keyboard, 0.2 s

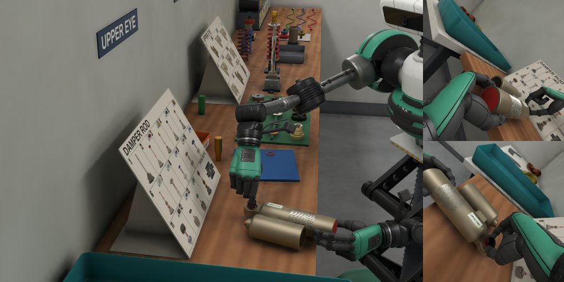R 99 713 1258, 0 100 0, -14 0 -99, 7, tips 16 32 124, 15 64 125, 7 45 63, -10 43 55, -22 42 51. L 264 743 1171, -90 3 44, 44 0 90, 48, tips 15 -12 125, 24 -76 125, 7 -74 125, -10 -43 56, -22 -42 51. Base. Camera 767, 0 40 92, 100 0 0

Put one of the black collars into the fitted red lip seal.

R> x7 thumb -1 -10 2 index -2 10 2 L> x15
